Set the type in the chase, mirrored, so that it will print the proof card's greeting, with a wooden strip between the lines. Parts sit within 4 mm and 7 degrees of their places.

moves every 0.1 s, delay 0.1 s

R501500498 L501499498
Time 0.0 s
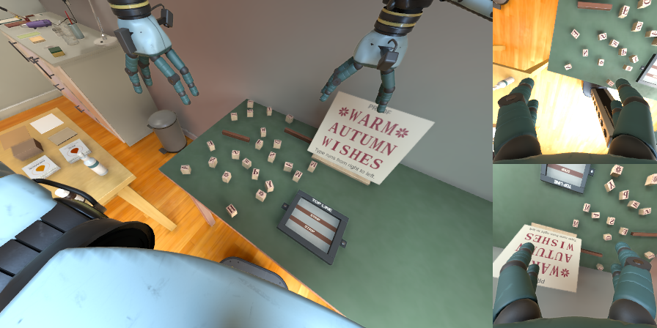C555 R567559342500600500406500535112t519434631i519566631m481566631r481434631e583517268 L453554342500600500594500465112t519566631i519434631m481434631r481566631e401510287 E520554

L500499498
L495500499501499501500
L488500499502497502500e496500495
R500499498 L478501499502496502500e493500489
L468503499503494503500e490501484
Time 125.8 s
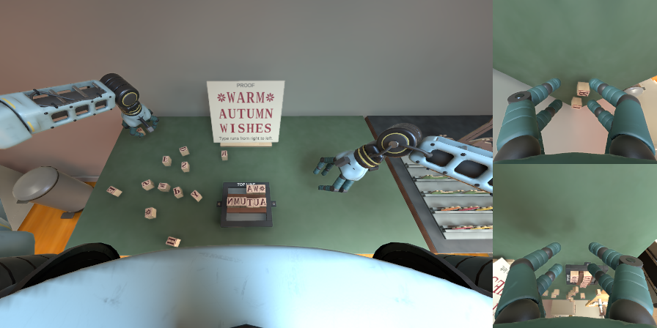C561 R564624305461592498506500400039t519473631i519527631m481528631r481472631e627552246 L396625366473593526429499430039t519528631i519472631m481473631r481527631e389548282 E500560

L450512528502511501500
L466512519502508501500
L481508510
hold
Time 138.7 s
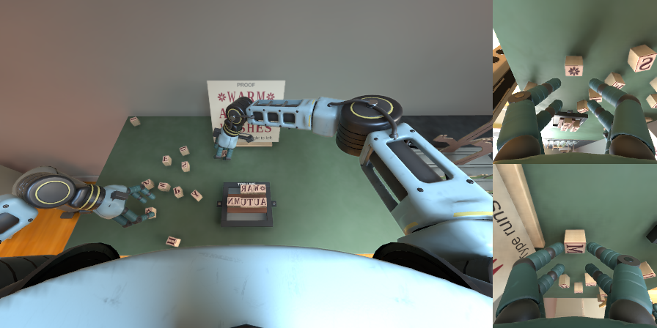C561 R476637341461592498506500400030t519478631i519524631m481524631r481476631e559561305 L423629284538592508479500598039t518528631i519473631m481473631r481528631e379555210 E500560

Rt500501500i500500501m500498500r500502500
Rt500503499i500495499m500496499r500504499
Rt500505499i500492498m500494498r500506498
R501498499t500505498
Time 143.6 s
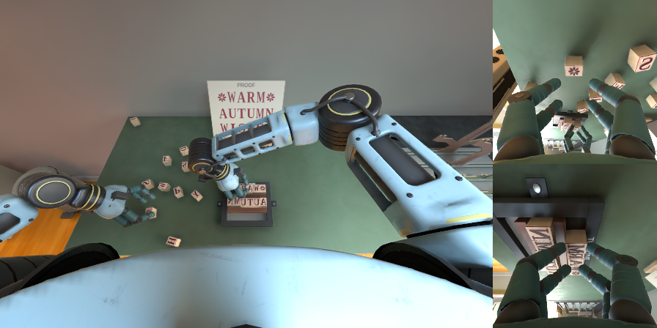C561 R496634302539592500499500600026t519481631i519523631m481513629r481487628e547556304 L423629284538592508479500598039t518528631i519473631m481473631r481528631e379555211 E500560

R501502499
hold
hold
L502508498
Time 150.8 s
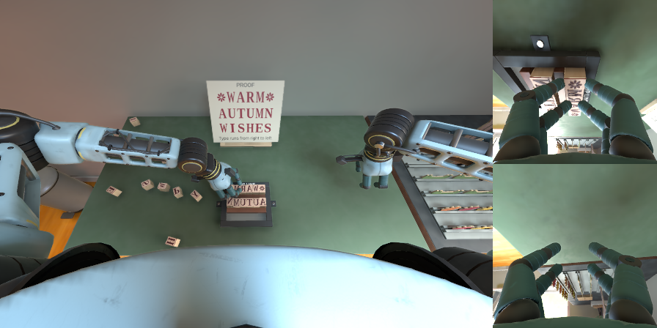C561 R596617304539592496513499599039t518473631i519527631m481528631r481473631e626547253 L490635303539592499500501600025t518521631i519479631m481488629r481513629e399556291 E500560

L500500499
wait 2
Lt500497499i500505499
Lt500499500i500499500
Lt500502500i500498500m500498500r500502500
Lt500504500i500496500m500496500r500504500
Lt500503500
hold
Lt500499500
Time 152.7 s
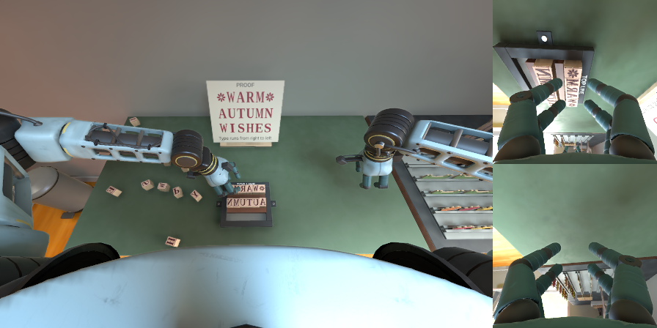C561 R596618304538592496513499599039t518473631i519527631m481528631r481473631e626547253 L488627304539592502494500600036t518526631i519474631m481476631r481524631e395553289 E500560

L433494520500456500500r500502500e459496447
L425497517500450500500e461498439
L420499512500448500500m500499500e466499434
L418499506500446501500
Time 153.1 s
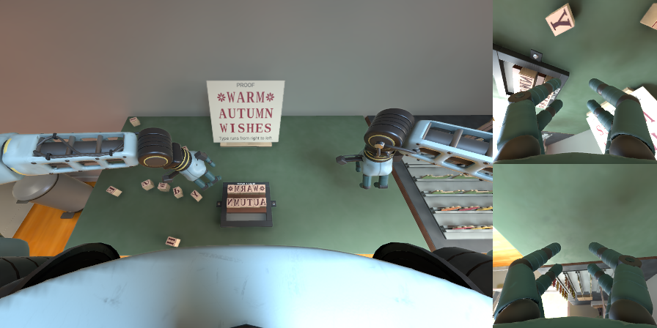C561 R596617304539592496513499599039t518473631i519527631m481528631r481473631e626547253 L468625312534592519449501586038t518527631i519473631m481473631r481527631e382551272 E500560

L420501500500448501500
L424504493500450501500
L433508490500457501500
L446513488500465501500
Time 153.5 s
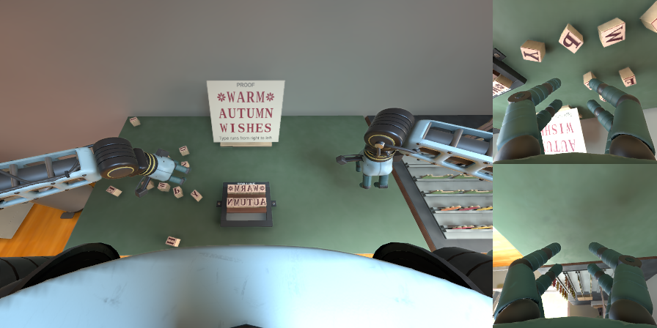C561 R596617305539592496513499599039t518473631i519527631m481528631r481473631e626547253 L440625314517592535409501542038t518527631i519473631m481472631r481527631e373552249 E500560

L462513490500475501500
L479509494
L491504497
hold
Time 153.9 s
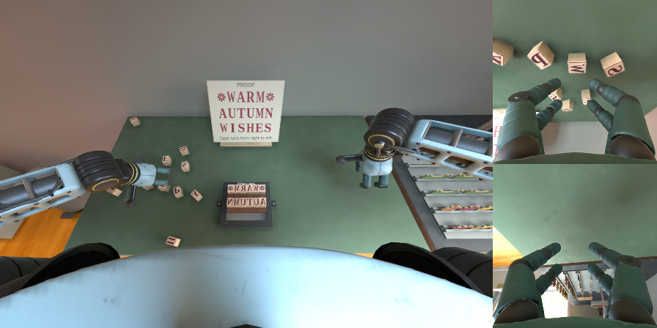C561 R596617305539592496513499599039t518473631i519527631m481528631r481473631e626547254 L425629311504592539401501510038t518527631i519473631m481472631r481527631e373553238 E500560

hold
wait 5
L501500499
hold
hold
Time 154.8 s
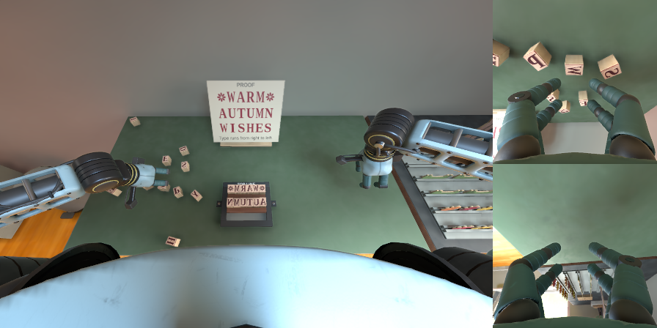C561 R596617305539592496513499599039t518473631i519527631m481528631r481473631e626547254 L425629311503592539400500509038t518527631i519473631m481472631r481527631e373553238 E500560

hold
L501508498
L501516498
L501519498
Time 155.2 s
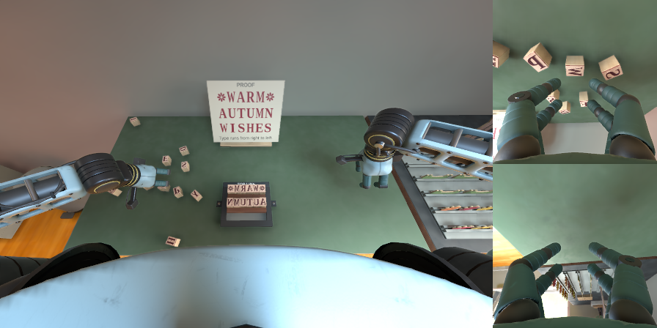C561 R596617305539592496513499599039t518473631i519527631m481528631r481473631e626547254 L425630311503592539400500509038t518527631i519473631m481472631r481527631e373553238 E500560

L501517498
L500511499
L500507499t500495500i500505500m500505500r500495500
hold
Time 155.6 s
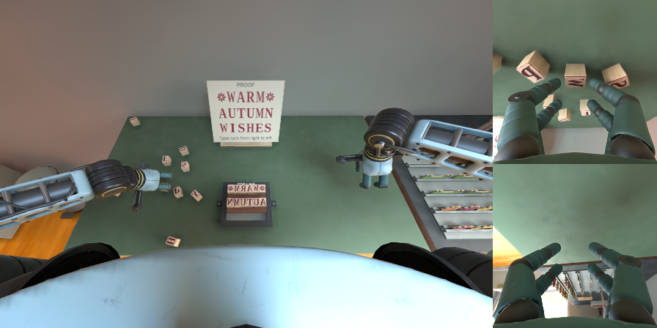C561 R596617305539592496513499599039t518473631i519527631m481528631r481473631e626547254 L425636310503592539400500509038t518527631i519473631m481472631r481527631e373553241 E500560

L500501499t500495500i500505500m500505500r500495500
Lt500495500i500506500m500505500r500495500
Lt500496500m500505500r500495500
Lt500497499i500506498m500505499r500495499
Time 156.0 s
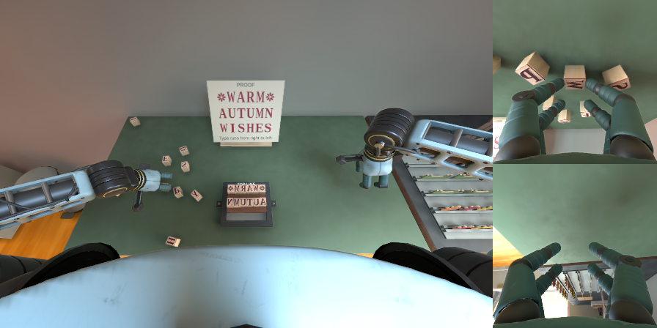C561 R596617305539592496513499599039t518473631i519527631m481528631r481473631e626547254 L425636310503592539400500509027t518521631i519478632m481478631r481521631e373553242 E500560

L500498499t500495498i500509497m500507498r500493498
L500492499
L500484499t500493498i500510497m500506498r500494498
L500475499
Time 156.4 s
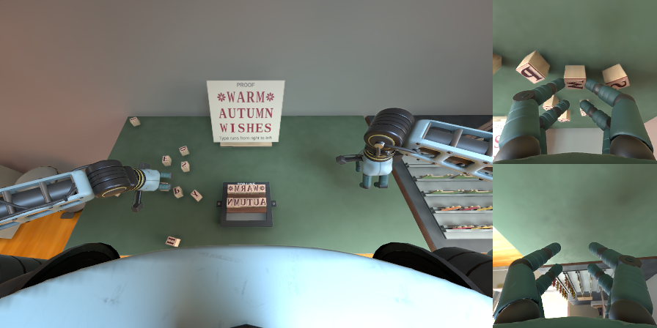C561 R596617305539592496513499599039t518473631i519527631m481528631r481473631e626547254 L425635310503592539400500509025t518521631i519479631m481485629r481515629e373553241 E500560

L502468499500502500500
L512468501500510500500r500499500
L524472504500520500500
L541480505500533500500
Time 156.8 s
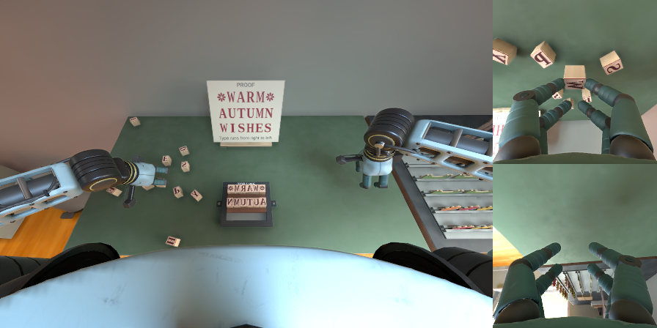C561 R596617305539592496513499599039t518473631i519527631m481528631r481473631e626547254 L427625311506592539401500515025t518521631i519479631m481488629r481512629e373552238 E500560

L554486505500542500500
L565492502500548500500
L571496497500551500500e511496561
L575498491500550499500e519496566
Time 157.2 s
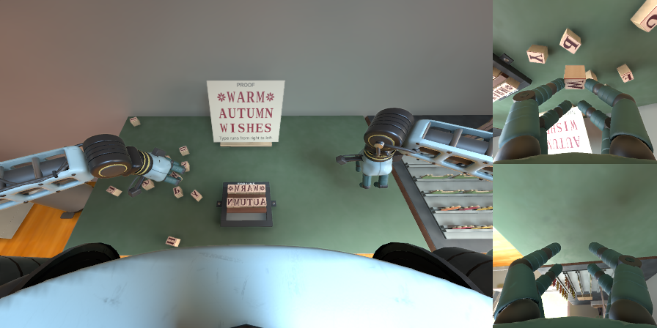C561 R596617305539592496513499599039t518473631i519527631m481528631r481473631e626547254 L446621312522592531419500559025t518521631i519479631m481488628r481512629e373552248 E500560

L576499486500546499500e525493569
L575499480500541499500
L574500475500537499500
L573500470500532499500
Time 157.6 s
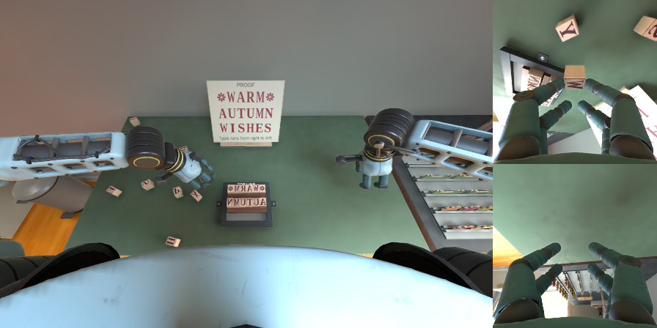C561 R596617305539592496513499599039t518473631i519527631m481528631r481473631e626547253 L472620307535592515460500592025t518521631i519479631m481488628r481512629e381550271 E500560

L572500465500527499500
L570500461500521499500
L567500458500516499500
L562502457500512499500e564508539
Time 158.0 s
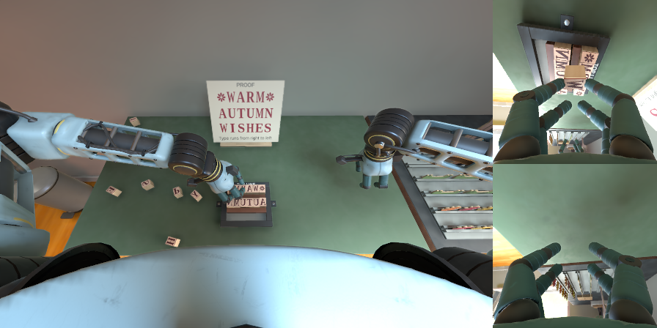C561 R596617304539592496513499599039t518473631i519527631m481528631r481473631e626547253 L496621295538592504490500600025t518521631i519479631m481488628r481512629e398551291 E500560

L557505458500508499500
L546510463500505499500
L535514470
L521511481
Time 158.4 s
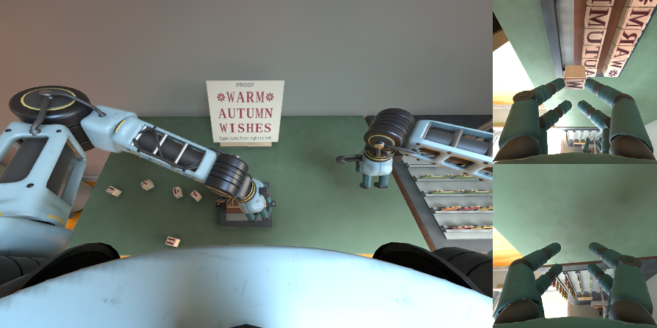C561 R596617304539592496513499599039t518473631i519527631m481528631r481473631e625547253 L514623282538593500500500600025t518521631i519479631m481488628r481512629e419555303 E500560

L510507490
hold
hold
hold
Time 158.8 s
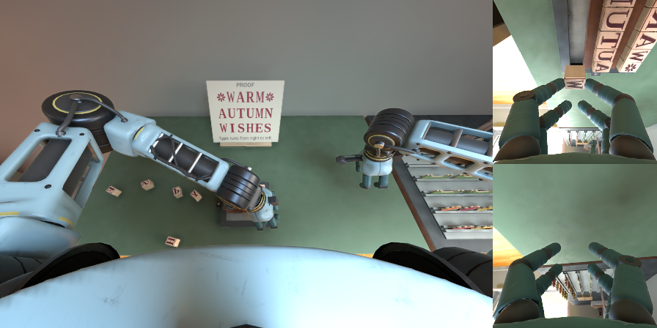C561 R596617304539592496513499599039t518473631i519527631m481528631r481473631e626547253 L518625279539592500500500600025t518521631i519479631m481488628r481512629e427558304 E500560

L499499499
hold
L498503499
L498510499
L498515498499501500500
L498516498
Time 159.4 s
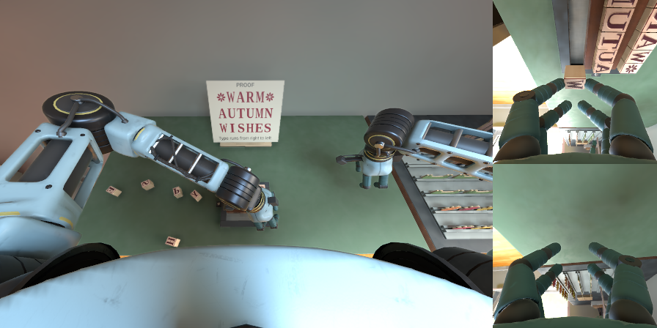C561 R596617304538592496513499599039t518473631i519527631m481528631r481473631e626547253 L518626279539592500500500600025t518521631i519479631m481488628r481512629e426559304 E500560

L499512500
L499508503
L499504505
L499502505
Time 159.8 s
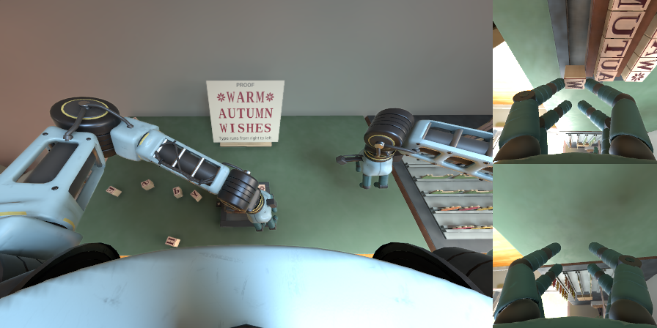C561 R596617304538592496513499599039t518473631i519527631m481528631r481473631e626547253 L518631279539592499501501600025t518521631i519479631m481488628r481512629e426561304 E500560

L499502503
L500505501
L500507499
L501508499
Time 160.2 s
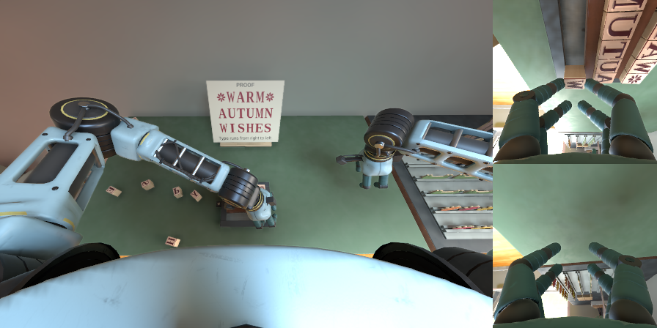C561 R596617304538592496513499599039t518473631i519527631m481528631r481473631e626547253 L518632280539592499501501600025t518520631i519479631m481488628r481512629e426561304 E500560

L501506498
L501505498
hold
hold
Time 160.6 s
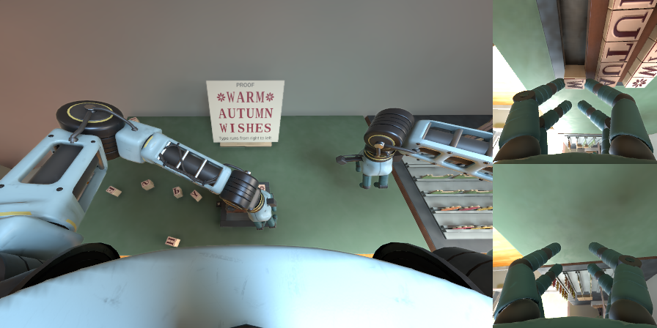C561 R596617304539592496513499599039t518473631i519527631m481528631r481473631e626547253 L518635280539592499501501600025t518520631i519479631m481488628r481512629e427563304 E500560

hold
L499500499
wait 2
L498500499
hold
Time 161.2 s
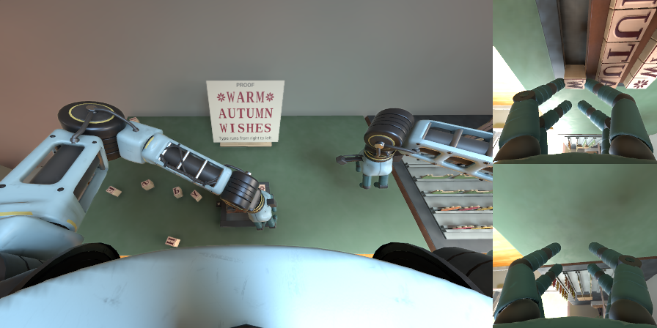C561 R596617304539592496513499599039t518473631i519527631m481528631r481473631e626547253 L518635280539592499501501600025t518521631i519479631m481488628r481512629e427563304 E500560

hold
hold
Lt500495499i500508498
Lt500498500i500503500
Lt500501500i500499500m500499500r500501500
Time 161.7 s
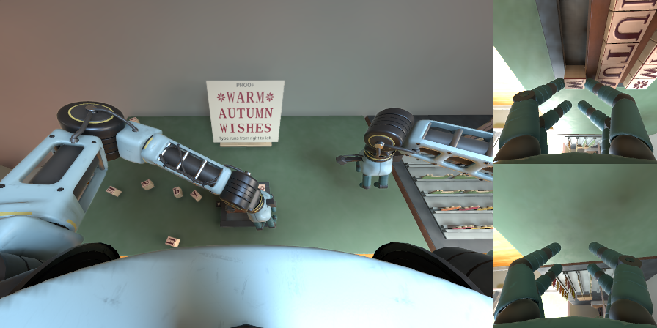C561 R596617304538592496513499599039t518473631i519527631m481528631r481473631e626547253 L518635280539592499501501600025t518521631i519479631m481488628r481512629e427563303 E500560

Lt500503500i500497500m500497500r500503500
Lm500496500r500504500
Lt500503500r500503500
hold
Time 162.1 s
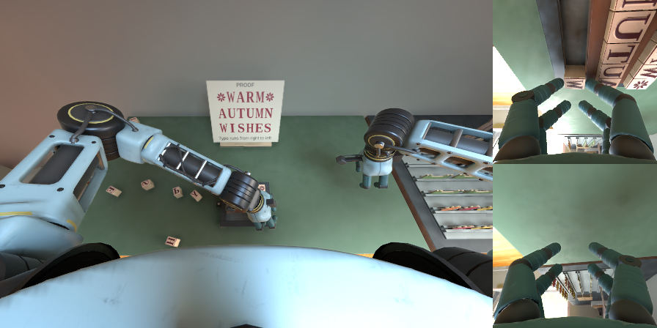C561 R596617304539592496513499599039t518473631i519527631m481528631r481473631e626547253 L518635280539592499501501600029t518522631i519476631m481486629r481514629e427563304 E500560

Lt500503500
hold
L499495499t500503500
L499490499t500504501
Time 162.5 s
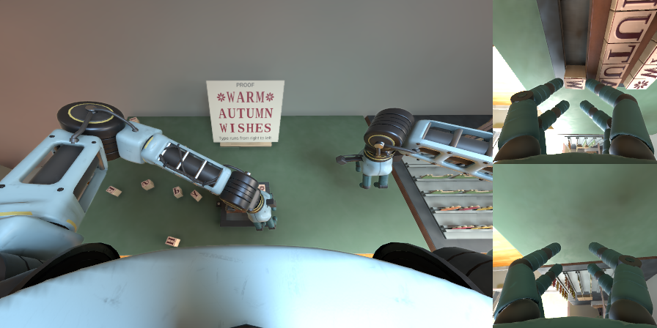C561 R596617305539592496513499599039t518473631i519527631m481528631r481473631e626547254 L518635280539592499501501600030t518522630i519476631m481484629r481516629e427563304 E500560

L499482499
L499478498t500500501m500498501r500503501
R499499499 L500482498t500498500m500496501r500505501
Lm500494502r500506502
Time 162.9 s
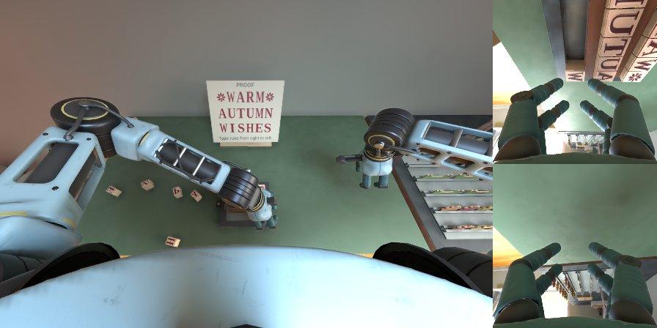C561 R596617304539592496513499599039t518473631i519527631m481528631r481473631e626547253 L518630280539592499501501600034t518526631i519476631m481484629r481516629e426561304 E500560

L500496499r500505502
Lm500496501r500504501
Lm500497501
hold
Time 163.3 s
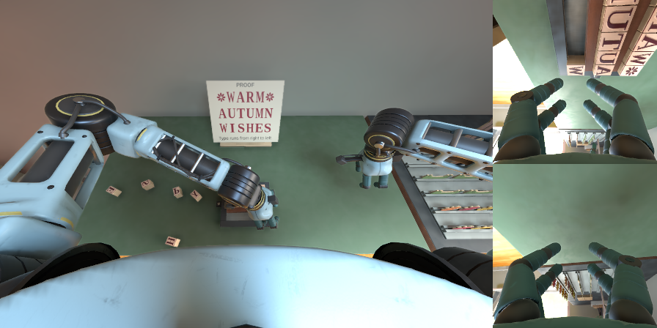C561 R596617305538592496513499599039t518473631i519527631m481528631r481473631e626547253 L518628280539592499501501600032t518524631i519476631m481478630r481522631e426559304 E500560

Lr500501500 B504500500
B514500500
B526500500
B533500500
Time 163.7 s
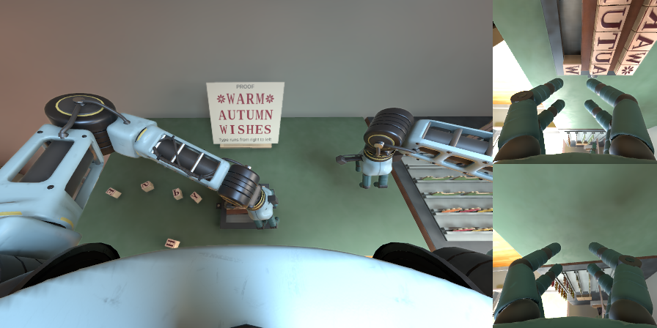C560 R596617306539592496513499599039t518473631i519527631m481528631r481473631e625547254 L518628281539592499501500600032t518524631i519476631m481477631r481523631e426559305 E500560

B530501501
B519501501
hold
hold
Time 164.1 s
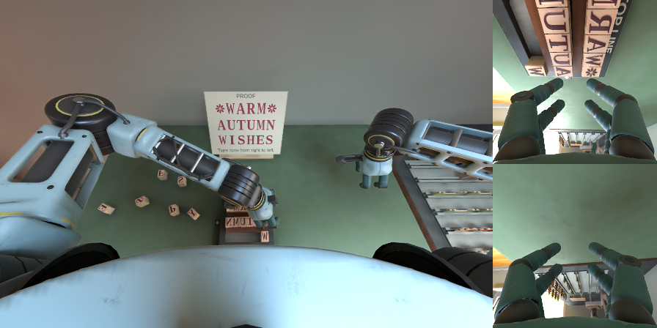C561 R596618303539592495513500599039t518473631i519527631m481528631r481473631e626547250 L518628278539592498501502600032t518524631i519476631m481477631r481523631e426559301 E500560

hold
hold
hold
hold
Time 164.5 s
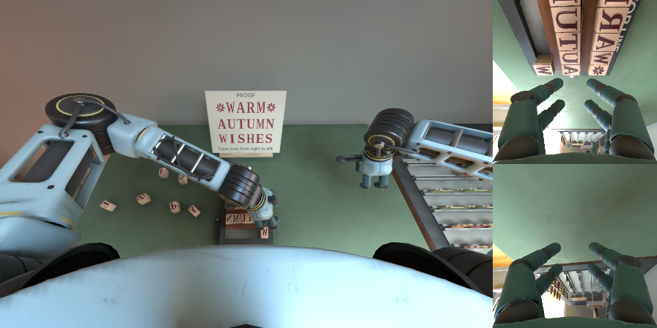C560 R596617305538592496513499599039t518473631i519527631m481528631r481473631e625547254 L518628280539592499501501600032t518524631i519476631m481477631r481523631e426559305 E500560

hold
hold
hold
hold
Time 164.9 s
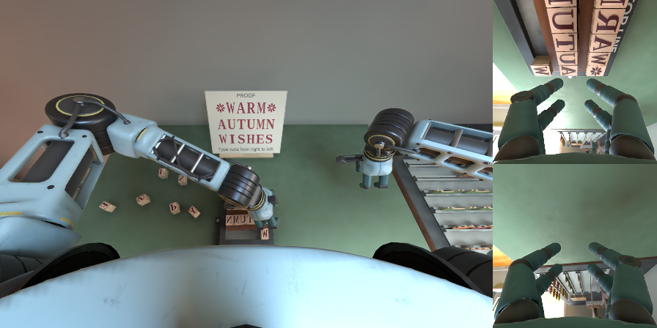C561 R596617304538592496513499599039t518473631i519527631m481528631r481473631e626547253 L518628280539592499501501600032t518524631i519476631m481477631r481523631e426559304 E500560

hold
hold
hold
L487495507500495500500t500504500i500496500m500496500r500504500
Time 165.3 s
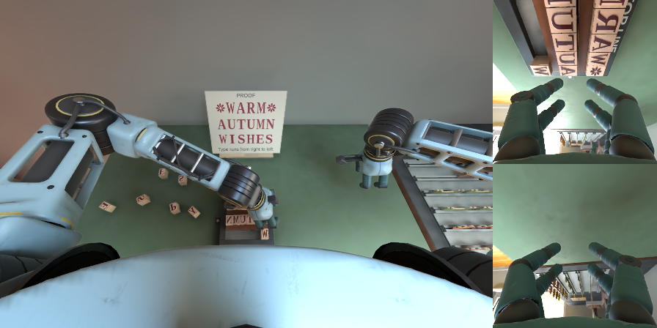C561 R596617305539592496513499599039t518473631i519527631m481528631r481473631e626547253 L518628280539592499501501600032t518524631i519476631m481477631r481523631e426559304 E500560

L473491516500489500500
L457491528500483500500m500496500r500504500
L446493535500478500500
L439496540500475500500
